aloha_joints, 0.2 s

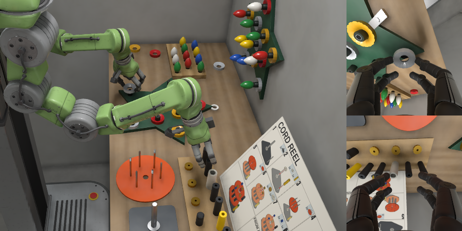R joints 11 -12 54 80 138 129 34, 541 -270 971, 34 0 -94, 0 100 0, 61, tips 18 -38 147, 18 38 147, -18 38 147, -18 -38 146. L joints -25 -55 63 99 26 -128 30, 336 172 902, 20 28 -94, -81 58 0, 43, tips 18 29 147, 18 -30 147, -18 -20 145, -18 20 144. Torso joints 755. Base. Camera 292 -1079 1879, 13 73 -67, 99 -12 6
[-0.436, -0.955, 1.105, 1.719, 0.448, -2.238, 0.526, 0.34, 0.018, 0.029, 0.147, 0.018, -0.030, 0.147, -0.018, -0.020, 0.145, -0.018, 0.020, 0.144, 0.193, -0.211, 0.945, 1.400, 2.404, 2.248, 0.601, 0.48, 0.018, -0.038, 0.147, 0.018, 0.038, 0.147, -0.018, 0.038, 0.147, -0.018, -0.038, 0.146, 0.755, 0.000, 0.000, 0.000]

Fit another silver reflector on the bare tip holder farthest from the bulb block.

[-0.440, -0.949, 1.084, 1.715, 0.432, -2.210, 0.518, 0.22, 0.018, 0.022, 0.146, 0.018, -0.021, 0.144, -0.018, -0.021, 0.145, -0.018, 0.021, 0.145, 0.193, -0.212, 0.946, 1.401, 2.403, 2.249, 0.600, 0.48, 0.018, -0.039, 0.147, 0.018, 0.038, 0.147, -0.018, 0.038, 0.147, -0.018, -0.038, 0.146, 0.755, 0.000, 0.000, 0.000]
